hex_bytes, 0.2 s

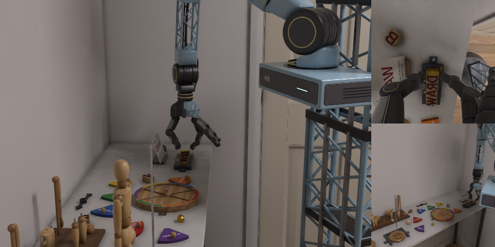R -5 586 1985, 0 100 1, 100 0 -8, 34, tips 0 -30 176, 30 125 157, 0 27 178, -30 124 157. Camera 647, 0 25 97, 100 1 0

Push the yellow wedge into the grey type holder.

800800800800800800D6B80082C8008008008008007C5800800800800
